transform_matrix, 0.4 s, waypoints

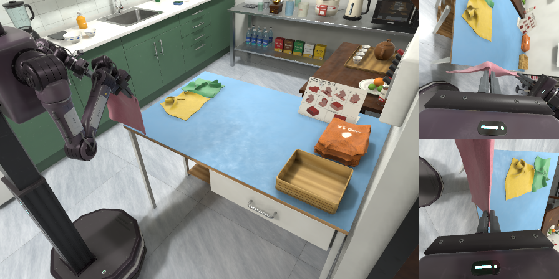R 426 -110 1083, 43 0 -90, 90 0 43, 4. L 426 121 1102, 43 -64 -64, 0 -71 70, 3. Base. Camera -254 -1147 1739, 59 50 -63, 60 -80 -6
right matrix: 0.002 0.901 0.433 0.426 1.000 -0.003 0.002 -0.110 0.003 0.433 -0.901 1.083; gripper: 0.004
left matrix: 0.905 -0.003 0.426 0.426 0.298 -0.709 -0.639 0.121 0.304 0.705 -0.641 1.102; gripper: 0.003
base: 0.000 0.000 0.000

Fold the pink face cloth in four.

right matrix: -0.001 0.900 0.436 0.424 1.000 0.001 0.000 -0.109 -0.001 0.436 -0.900 1.084; gripper: 0.000
left matrix: 0.904 -0.003 0.428 0.423 0.300 -0.708 -0.639 0.123 0.304 0.706 -0.639 1.102; gripper: 0.000
